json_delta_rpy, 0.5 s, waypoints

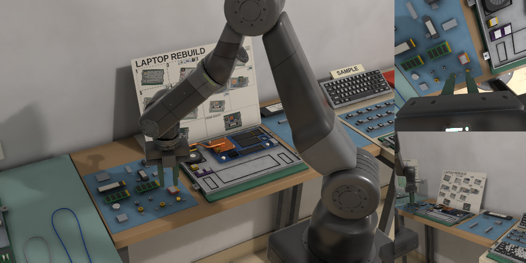R 420 274 65, 1 -1 -100, -29 -96 1, 25. Base. Camera -507 653 835, 76 -38 -52, -45 -89 -1

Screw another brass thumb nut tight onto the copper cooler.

{"arm": {"position": {"x": -15.5, "y": 28.9, "z": -26.4}, "rotation": {"roll": 0.3, "pitch": 0.4, "yaw": 17.1}}, "base": {"forward": -0.1, "left": 0.0, "turn_left": 0.0}}
